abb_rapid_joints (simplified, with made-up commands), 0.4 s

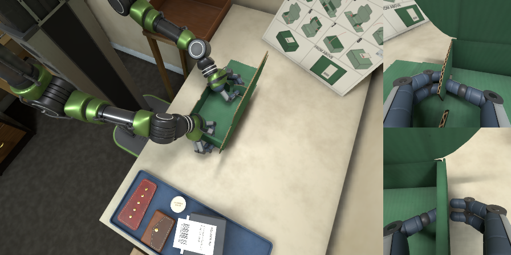R joints -13 -5 93 41 -55 73, 546 -72 12, 58 1 -82, 3 -100 1, 10, tips 0 -15 125, 12 13 131, -12 12 128. L joints -6 -14 94 48 -33 50, 550 171 20, 81 21 -55, 17 -98 -12, 0, tips 0 4 125, 12 -8 131, -12 -9 130. Torso joints 718. Base. Camera 628 -262 706, -25 28 -93, 87 48 -9
T_ROB_R: MoveAbsJ [-12.6,-4.9,93.1,41.5,-55.1,73.1], v10, fine, tool0;
T_ROB_R: g_MoveTo 10.3;
T_ROB_R: Set_thumb [0.0,-14.9,125.1];
T_ROB_R: Set_index [11.5,13.3,131.0];
T_ROB_R: Set_middle [-11.5,11.7,127.8];
T_ROB_L: MoveAbsJ [-5.6,-13.7,94.1,47.7,-32.6,50.2], v10, fine, tool0;
T_ROB_L: g_MoveTo 0.0;
T_ROB_L: Set_thumb [0.0,4.2,124.6];
T_ROB_L: Set_index [11.5,-8.5,131.4];
T_ROB_L: Set_middle [-11.5,-8.8,129.9];
Set_torso [717.6];
Set_base [0.0,0.0,0.0];

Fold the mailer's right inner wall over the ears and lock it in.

T_ROB_R: MoveAbsJ [-12.7,-5.2,92.7,42.1,-53.9,72.0], v10, fine, tool0;
T_ROB_R: g_MoveTo 8.9;
T_ROB_R: Set_thumb [0.0,-13.8,124.4];
T_ROB_R: Set_index [11.5,12.9,131.1];
T_ROB_R: Set_middle [-11.5,12.2,127.7];
T_ROB_L: MoveAbsJ [-5.6,-14.0,92.6,54.5,-29.2,42.2], v80, fine, tool0;
T_ROB_L: g_MoveTo 0.4;
T_ROB_L: Set_thumb [0.0,-8.2,116.5];
T_ROB_L: Set_index [11.5,6.7,121.4];
T_ROB_L: Set_middle [-11.5,5.6,121.5];
Set_base [-0.2,0.0,0.0];
